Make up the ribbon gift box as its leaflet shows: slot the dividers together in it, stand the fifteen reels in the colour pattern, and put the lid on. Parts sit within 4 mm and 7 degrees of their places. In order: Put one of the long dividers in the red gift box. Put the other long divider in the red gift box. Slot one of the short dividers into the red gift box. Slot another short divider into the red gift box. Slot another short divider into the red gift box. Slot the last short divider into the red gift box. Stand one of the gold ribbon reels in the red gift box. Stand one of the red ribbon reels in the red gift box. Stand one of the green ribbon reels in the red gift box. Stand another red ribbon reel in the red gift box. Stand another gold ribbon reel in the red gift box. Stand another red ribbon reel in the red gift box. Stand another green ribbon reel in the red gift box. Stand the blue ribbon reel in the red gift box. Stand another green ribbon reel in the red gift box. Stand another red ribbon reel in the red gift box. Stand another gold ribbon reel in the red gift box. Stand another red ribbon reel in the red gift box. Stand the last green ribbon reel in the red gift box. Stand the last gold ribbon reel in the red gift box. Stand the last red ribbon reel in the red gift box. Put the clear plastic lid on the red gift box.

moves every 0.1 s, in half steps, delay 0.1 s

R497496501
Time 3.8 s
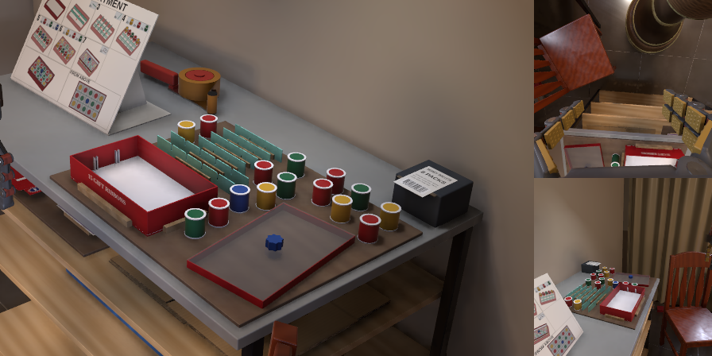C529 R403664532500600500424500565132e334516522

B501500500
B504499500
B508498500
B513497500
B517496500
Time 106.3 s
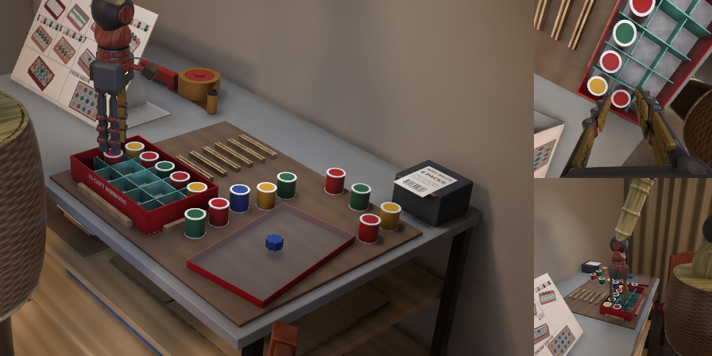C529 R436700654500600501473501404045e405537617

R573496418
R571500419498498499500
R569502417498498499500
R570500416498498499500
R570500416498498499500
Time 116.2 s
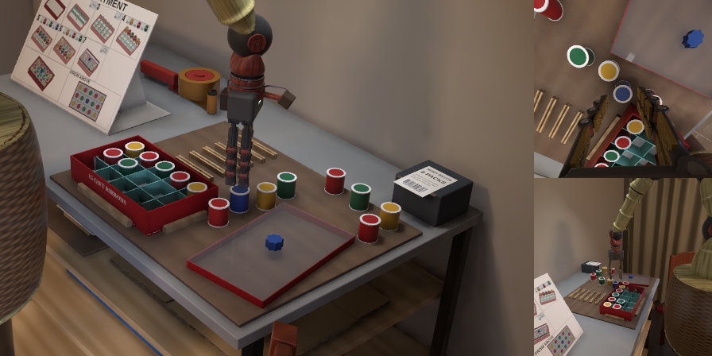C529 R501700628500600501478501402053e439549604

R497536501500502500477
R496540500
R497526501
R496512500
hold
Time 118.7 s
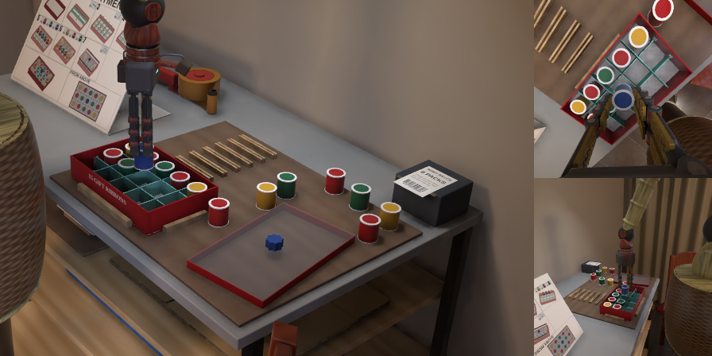C529 R451692637501600500495500400039e410532606

hold
hold
hold
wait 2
R500496496
hold
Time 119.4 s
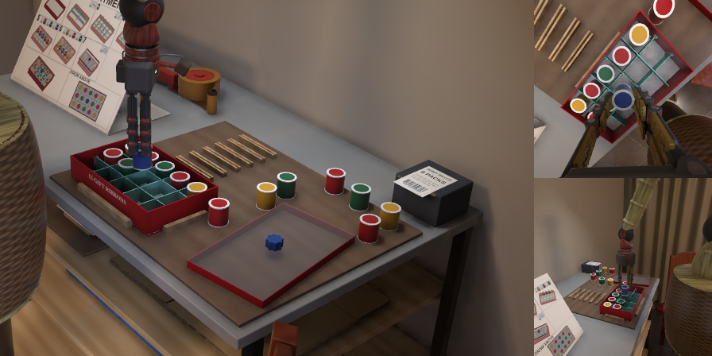C529 R451692637500600500495501400039e410532606

hold
R498498499
hold
R500512500
R500536500
R500552500
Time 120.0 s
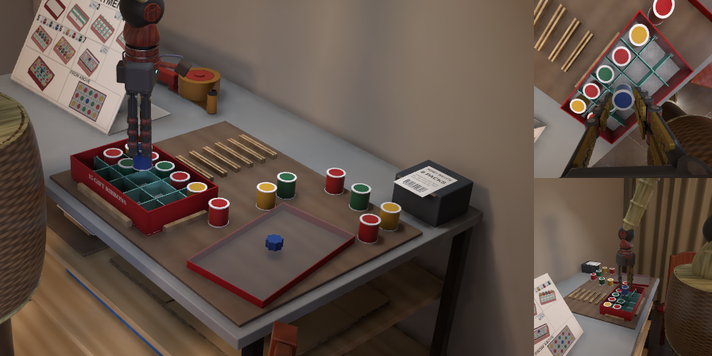C529 R451693637500600500495500400039e410532607

R500552500
R499542497
R499530497
R498520496501500498510
R497510498500498500505
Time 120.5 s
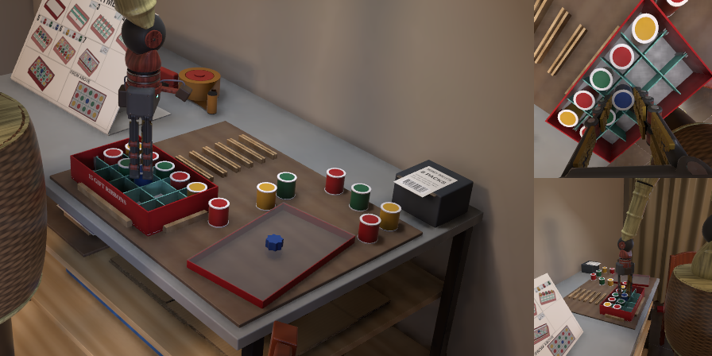C529 R451706637500600500495500400039e417541612

R500502500
hold
hold
hold
hold
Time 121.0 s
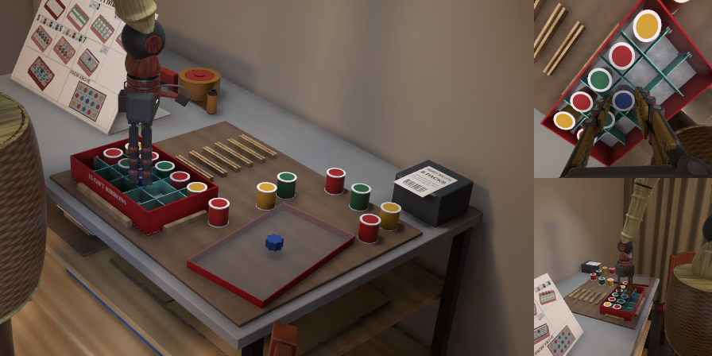C529 R451708637500600500495500400044e418542613

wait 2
R504470498501502498509
R515446497
R549446499500502500500
R583468497499504502500
R609486499499506502500
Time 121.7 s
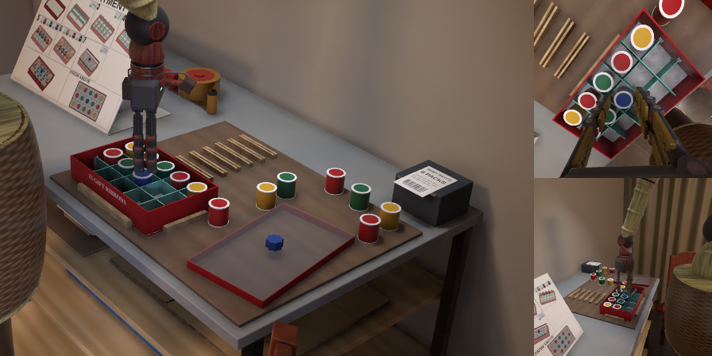C529 R456700637501600501494501400044e416538609

R614498499
R612500498500504500500
R608498498499506497500
R606496497499506497500
R608496498499504497500
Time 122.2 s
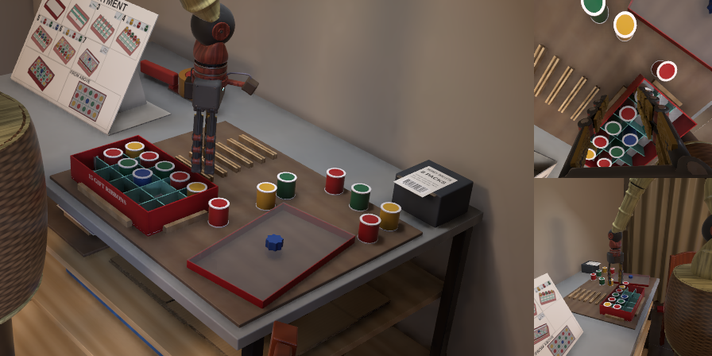C529 R486699637499600500490500401053e431544609

R609498499501504498500
R609500499501506498500
R609498499499506497500
R608496501500504496500
R607496500500504496500
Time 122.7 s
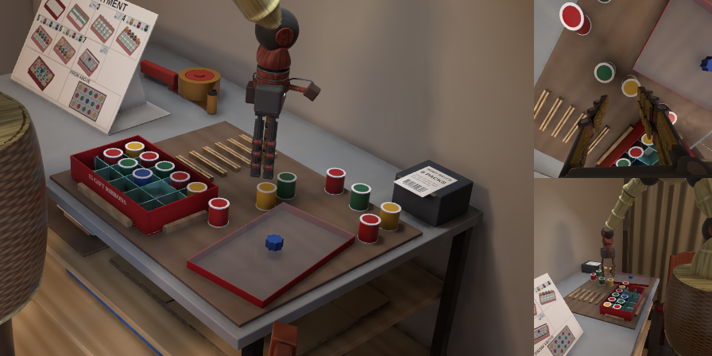C529 R515699637499600500485500401053e447556608

R605498499499506497500
R608498498
R609498499501504498500
R604498500502506497500
R595498500
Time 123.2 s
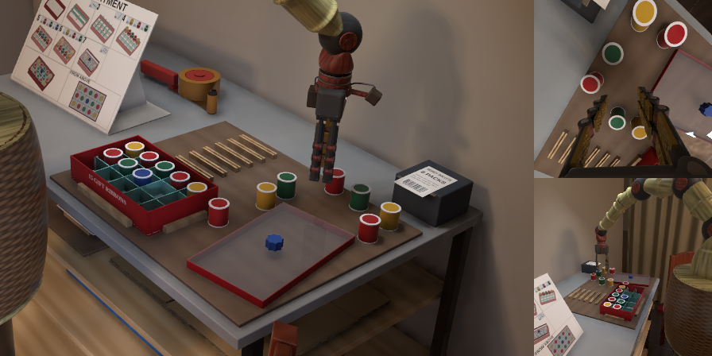C529 R545700636499600500481500402053e462572608

R573498498499504497500
R548496500
R521496500
R504494500
hold
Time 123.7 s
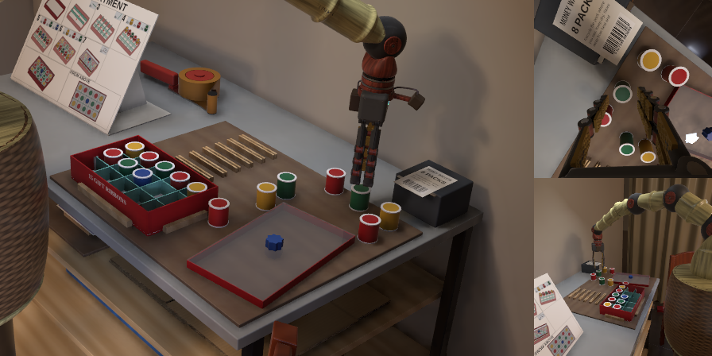C529 R563700636499600500478500402053e471587608

R496496500501500498500
R496500500
R496516500
R496534500501500498477
R496536500
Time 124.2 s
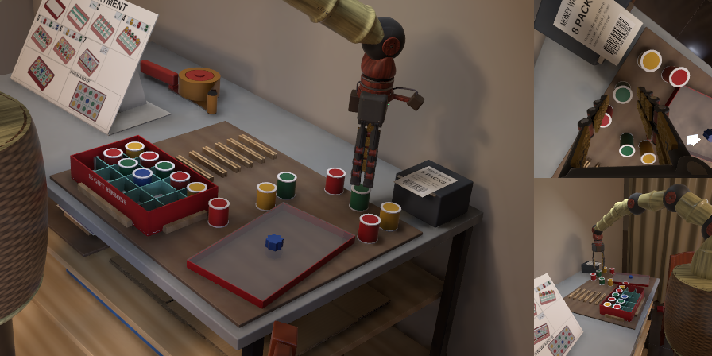C529 R563701636500600500478500402053e471588608

R496524500
R497508501
hold
hold
hold
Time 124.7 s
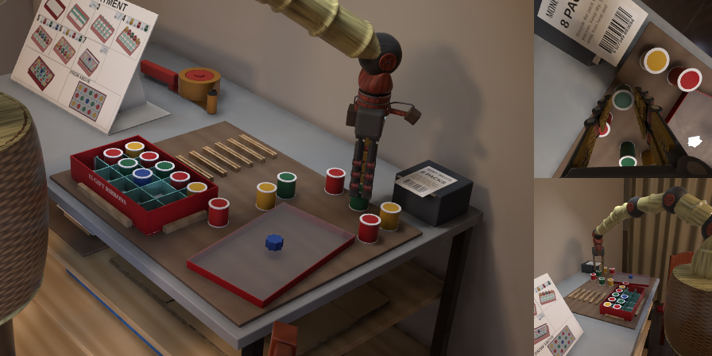C529 R563708636501600501478501402040e471592608

hold
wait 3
R496494500
hold
hold
hold
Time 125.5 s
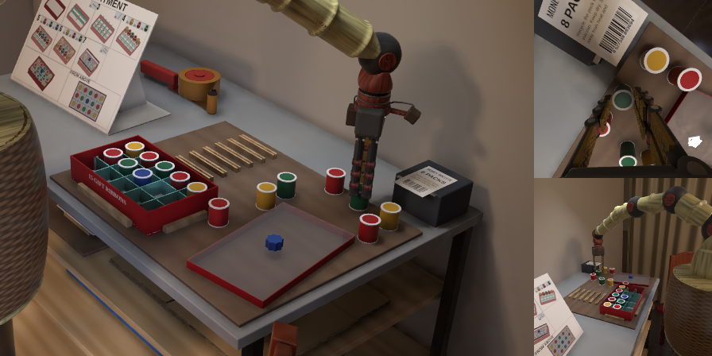C529 R563708636501600501478501402039e471591608

R496466500
R493436500
R480410498500498500500
R456412495499496502500
R428440493499494502500
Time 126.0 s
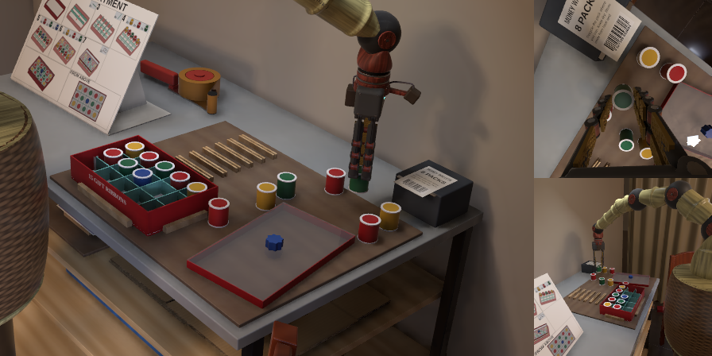C529 R560695636501600501479501402039e469582608

R401474491499494502500
R386496489499496502500
R386496489499496502500
R386498489499494502500
R388500490
